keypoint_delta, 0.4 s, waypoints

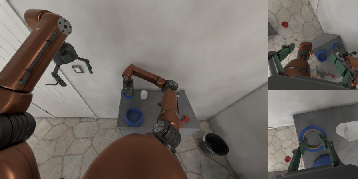R -56 731 582, -1 100 9, 100 0 9, 56. L -323 356 388, 0 100 0, 72 0 70, 138. Camera 825, 0 76 65, 100 0 0

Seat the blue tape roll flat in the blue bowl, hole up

R532480391504500481487500515 L500500500500500500500500500
